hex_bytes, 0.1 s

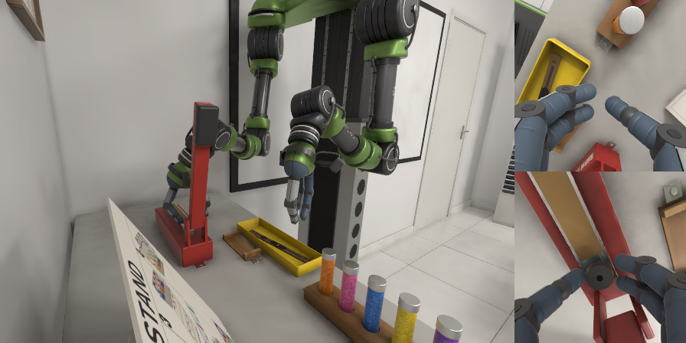R -175 276 618, 2 100 2, 97 -3 25, 28, tips 0 -23 145, 12 22 147, -12 23 147. L 89 209 497, 0 100 0, -45 0 -89, 9, tips 0 13 145, 12 -12 146, -12 -13 146. Base. Camera 1176, 1 23 97, 100 -2 0

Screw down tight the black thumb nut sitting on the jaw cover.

8038367FF80980075087A8007E280180081980280081D801800800800800800800ED3800800800800800800800800800800800800
